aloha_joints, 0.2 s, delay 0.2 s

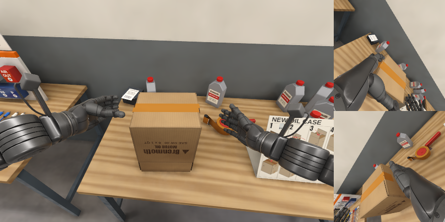R joints 30 77 -47 139 21 -30 157, 406 -154 1120, 34 93 -16, 84 -38 -39, 27, tips 56 104 74, 27 141 100, 4 150 106, -18 145 97, -40 123 85. L joints 35 67 -34 142 42 -48 144, 407 126 1191, 33 -93 -16, -84 -37 39, 96, tips 15 36 106, 21 -130 107, 4 -131 108, -13 -131 105, -31 -124 85. Torso joints 387. Base. Head 0 43. Camera 73 0 1484, 73 0 -69, 0 -100 0
[0.617, 1.174, -0.594, 2.485, 0.733, -0.840, 2.516, 1.00, 0.015, 0.036, 0.106, 0.021, -0.130, 0.107, 0.004, -0.131, 0.108, -0.013, -0.131, 0.105, -0.031, -0.124, 0.085, 0.515, 1.337, -0.818, 2.419, 0.369, -0.531, 2.744, 0.28, 0.056, 0.104, 0.074, 0.027, 0.141, 0.100, 0.004, 0.150, 0.106, -0.018, 0.145, 0.097, -0.040, 0.123, 0.085, 0.387, 0.000, 0.000, 0.000, -0.001, 0.759]

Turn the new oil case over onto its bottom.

[0.294, 1.166, -0.607, 2.418, 0.405, -0.631, 2.565, 1.00, 0.015, 0.036, 0.106, 0.021, -0.130, 0.108, 0.004, -0.130, 0.108, -0.013, -0.131, 0.105, -0.031, -0.125, 0.083, 0.349, 1.232, -0.762, 2.371, 0.245, -0.520, 2.715, 0.28, 0.055, 0.104, 0.074, 0.027, 0.143, 0.097, 0.004, 0.153, 0.102, -0.017, 0.145, 0.098, -0.040, 0.123, 0.085, 0.386, 0.000, 0.000, 0.000, -0.004, 0.759]
